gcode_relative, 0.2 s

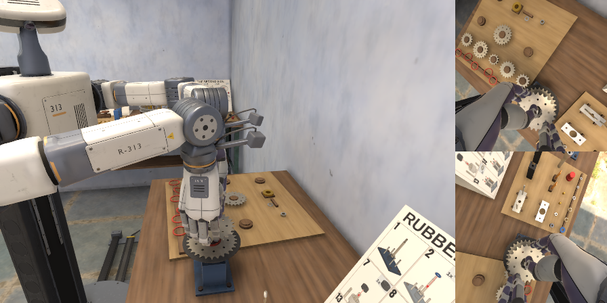R 606 -175 196, -4 68 -73, 8 -73 -68, 33, tips 23 57 117, 21 101 126, 4 108 125, -12 104 121, -28 102 103. L 602 -147 197, 10 -66 -74, 8 -74 67, 33, tips 24 -57 117, 21 -103 125, 4 -108 125, -12 -104 122, -28 -102 103. Base. Camera 734 -654 526, -19 91 -36, 98 21 0

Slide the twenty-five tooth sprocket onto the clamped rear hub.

T1 G91 G1 X-1.3 Y2.5 Z-4.3 A-0.1 B0.0 C-0.4 S30.3
T2 G91 G1 X-0.1 Y1.4 Z-5.2 A-0.4 B-0.1 C-0.5 S30.8
